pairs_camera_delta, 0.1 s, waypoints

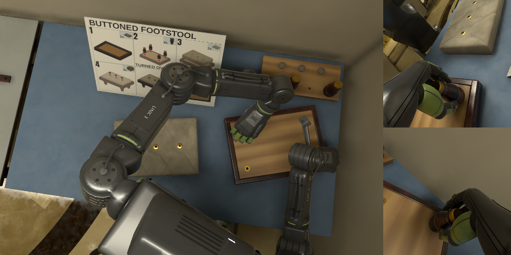R 406 94 1151, 1 17 99, 100 -2 -1, 36, tips 15 22 124, 21 73 125, 4 73 125, -12 68 122, -28 70 109. L 165 -3 1171, -1 19 98, 67 -73 14, 37, tips 15 -21 124, 21 -74 125, 3 -73 126, -12 -68 122, -28 -70 109. Base. Camera 1236, 0 -18 -98

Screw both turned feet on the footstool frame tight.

R: position x=+1 y=+0 z=-1 rotation rx=-0.2 ry=+0.3 rz=+0.2 grip=+5 thumb thumb_x=+0 thumb_y=-3 thumb_z=+0 index index_x=+0 index_y=+4 index_z=+0 middle middle_x=+0 middle_y=+4 middle_z=+0 ring ring_x=+0 ring_y=+4 ring_z=+0 little little_x=+0 little_y=+4 little_z=+0 | L: position x=-1 y=+0 z=+1 rotation rx=+0.4 ry=+0.0 rz=+0.5 grip=+5 thumb thumb_x=+0 thumb_y=+3 thumb_z=+0 index index_x=+0 index_y=-4 index_z=+0 middle middle_x=+0 middle_y=-4 middle_z=+0 ring ring_x=+0 ring_y=-4 ring_z=+0 little little_x=+0 little_y=-4 little_z=+0 | base forward=+0 left=-1 turn_left=+0.0
